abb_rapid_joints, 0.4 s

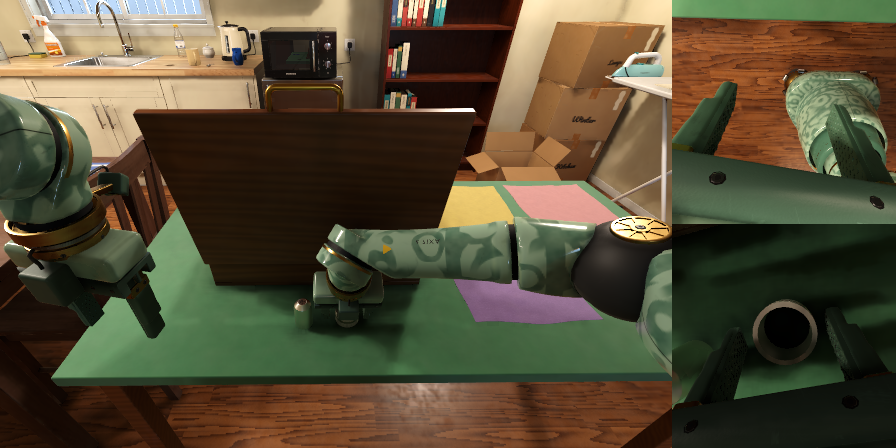R joints 99 10 -107 80 -131 80 -127, 592 -20 22, 31 0 -95, 1 -100 0, 63. L joints 126 58 -103 122 139 -109 87, 435 249 203, 1 1 -100, -20 -98 -1, 72. Torso joints 237. Base. Head 0 35. Camera 199 0 507, 81 0 -58, 0 -100 0
T_ROB_R: MoveAbsJ [99.0,10.0,-106.6,79.8,-131.3,79.7,-126.6], vmax, fine, tool0;
T_ROB_R: g_MoveTo 63.4;
T_ROB_L: MoveAbsJ [125.9,57.7,-102.6,121.8,138.8,-109.4,86.6], vmax, fine, tool0;
T_ROB_L: g_MoveTo 72.4;
Set_torso [236.6];
Set_base [0.0,0.0,0.0];
Set_head [0.0,35.5];

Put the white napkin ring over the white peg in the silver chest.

T_ROB_R: MoveAbsJ [99.0,10.0,-106.7,79.9,-131.6,79.7,-126.3], vmax, fine, tool0;
T_ROB_R: g_MoveTo 53.4;
